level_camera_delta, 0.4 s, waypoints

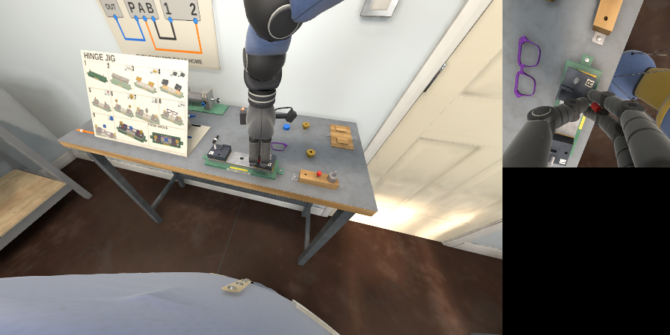R 21 360 356, -1 100 -1, -2 -1 -100, 0, tips 0 -7 174, 15 12 179, -15 5 176. Base. Camera 426, 0 75 66, 100 0 0

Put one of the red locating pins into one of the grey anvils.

R503500501500500500501t500505498i500489495m500495498 B500500500
